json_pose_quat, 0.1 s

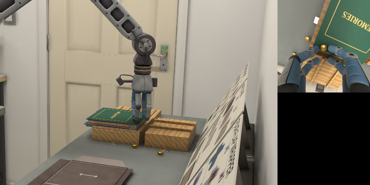R 507 -570 917, 0 0 -100, 90 44 0, 22, tips 18 -19 146, 18 19 147, -18 18 146, -18 -19 147. Camera -889 -939 1304, 94 26 -21, 27 -96 4
{"arm": {"position": [0.507, -0.570, 0.917], "rotation": [0.000, 0.531, 0.847, 0.001], "gripper": 0.022, "thumb": [0.018, -0.019, 0.146], "index": [0.018, 0.019, 0.147], "middle": [-0.018, 0.018, 0.146], "ring": [-0.018, -0.019, 0.147]}}

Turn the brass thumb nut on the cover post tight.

{"arm": {"position": [0.514, -0.564, 0.915], "rotation": [0.000, 0.296, 0.955, 0.001], "thumb": [0.018, -0.020, 0.146], "ring": [-0.018, -0.019, 0.146]}}
